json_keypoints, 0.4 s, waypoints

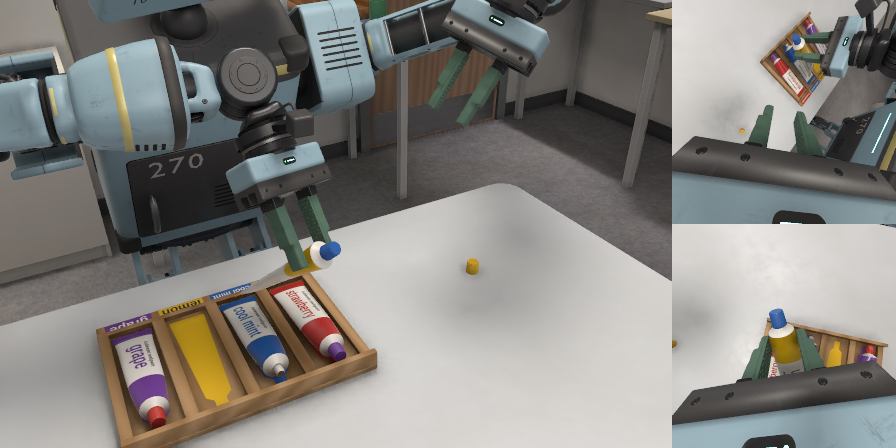R 549 12 151, 57 10 -82, 39 -91 16, 36. L 520 217 276, 0 -58 -82, -83 -46 33, 30. Base. Camera 1117 -204 553, -78 35 -51, 43 90 -5
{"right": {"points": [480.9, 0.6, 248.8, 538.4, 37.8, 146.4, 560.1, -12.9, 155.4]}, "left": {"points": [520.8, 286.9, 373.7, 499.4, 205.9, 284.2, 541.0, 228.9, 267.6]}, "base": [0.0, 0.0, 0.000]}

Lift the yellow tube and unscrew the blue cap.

{"right": {"points": [449.3, 45.8, 248.1, 524.6, 90.9, 162.6, 548.8, 49.8, 176.7]}, "left": {"points": [520.4, 287.1, 373.0, 495.3, 222.8, 271.6, 543.8, 211.7, 279.2]}, "base": [0.1, 0.1, 0.000]}
